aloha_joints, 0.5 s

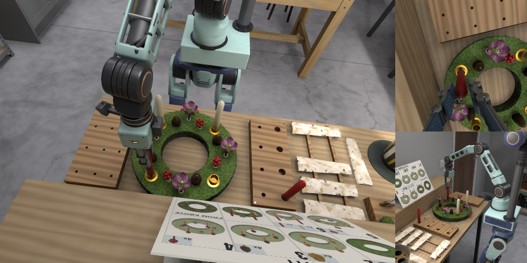R joints 18 36 8 84 -5 59 79, 575 -124 150, 0 0 -100, -100 -4 0, 28. Torso joints 426. Base. Camera 853 7 716, -56 0 -83, -11 99 7
[0.312, 0.636, 0.134, 1.474, -0.096, 1.038, 1.371, 0.20, 0.426, 0.000, 0.000, 0.000]

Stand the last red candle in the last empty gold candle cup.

[0.309, 0.599, 0.133, 1.436, -0.087, 1.112, 1.366, 0.29, 0.426, 0.000, 0.000, 0.000]
